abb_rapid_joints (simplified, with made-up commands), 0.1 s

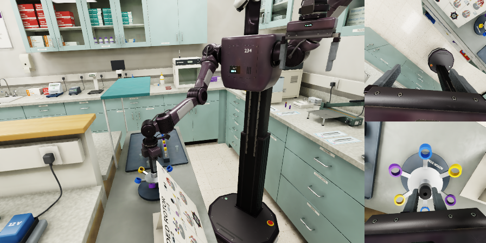R joints 43 -11 1 39 46 -78 151, 624 -176 130, 0 0 -100, 18 98 0, 29. L joints -7 144 20 100 -84 54 117, 422 355 608, 0 0 -100, 0 -100 0, 110. Torso joints 940. Base. Camera 1098 518 684, -66 -66 -36, -70 72 -5
T_ROB_R: MoveAbsJ [42.8,-10.6,1.5,38.6,45.5,-77.8,151.3], v10, fine, tool0;
T_ROB_R: g_MoveTo 29.2;
T_ROB_L: MoveAbsJ [-6.8,144.2,19.8,100.1,-84.1,53.9,116.7], v10, fine, tool0;
T_ROB_L: g_MoveTo 110.0;
Set_torso [939.6];
Set_base [0.0,0.0,0.0];

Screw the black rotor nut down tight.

T_ROB_R: MoveAbsJ [43.0,-10.6,1.3,38.4,45.6,-78.0,151.3], v30, fine, tool0;
T_ROB_R: g_MoveTo 35.5;
